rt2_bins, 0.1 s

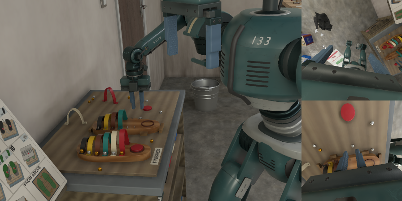R 195 -493 73, 0 0 -100, -76 65 0, 23. L 390 146 443, 0 0 -100, 0 -100 0, 110. Base. Camera 745 638 605, -44 -81 -38, -86 50 -7

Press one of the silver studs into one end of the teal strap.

0 126 127 120 128 128 128 201 128 128 128 128 128 128 0 128 128 128
